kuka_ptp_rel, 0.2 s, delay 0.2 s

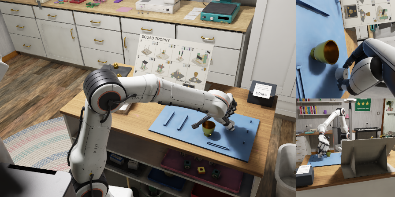R joints 56 11 109 49 37 -139, 496 -480 840, 17 -53 -83, 95 31 0, 16, tips 22 39 177, 22 91 178, 9 62 102, -14 57 91, -30 56 82. Torso joints 308. Base. Camera -438 -347 1650, 78 19 -59, 20 -98 -5

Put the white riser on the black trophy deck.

PTP_REL {A1 -2.14, A2 -3.99, A3 0.90, A4 -3.24, A5 3.73, A6 0.83}
GRIP(0.9)
SET_thumb({thumb_x 0.9, thumb_y 1.3, thumb_z -0.2})
SET_middle({middle_x 0.1, middle_y 0.1, middle_z -2.4})
SET_ring({ring_x 0.1, ring_y 0.5, ring_z -2.4})
SET_little({little_x -0.3, little_y 0.6, little_z -1.8})
